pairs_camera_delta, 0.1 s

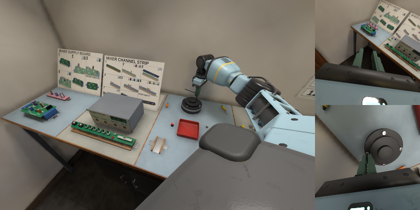R 255 -71 781, 1 77 64, -64 50 -58, 4. L -566 180 208, -29 -24 93, 95 -20 24, 25. Base. Head -40 40. Camera 535, 0 -77 -64

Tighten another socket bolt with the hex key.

R: position x=+0 y=+1 z=+0 rotation rx=-0.5 ry=-18.0 rz=-15.1 grip=-4 | L: position x=+0 y=+0 z=+0 | head pan=+0.2 tilt=+0.0
